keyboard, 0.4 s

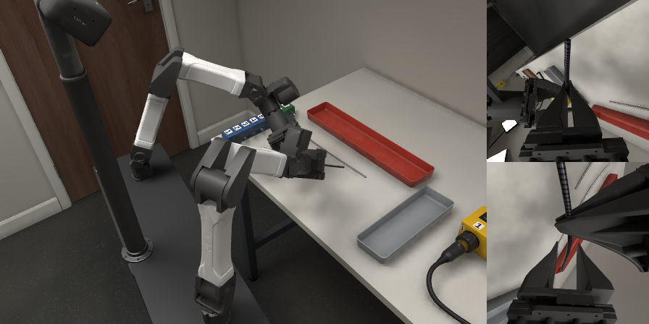R 84 908 1062, 45 61 66, 14 -77 62, 30. L 30 907 1064, 42 67 -61, 10 63 77, 4. Camera 1036, -6 64 77, 100 10 0

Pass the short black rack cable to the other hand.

R> d2 f2 w3 L> x4
